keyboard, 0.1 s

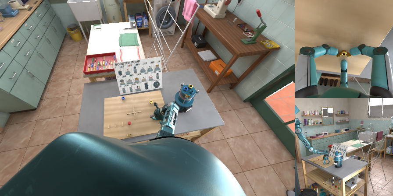R 97 881 352, 0 100 0, 99 0 -12, 34, tips 0 -26 136, 22 13 136, -22 13 136. Base. Head 34 57. Camera 899, 0 84 54, 100 0 0

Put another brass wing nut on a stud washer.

> f1 s1
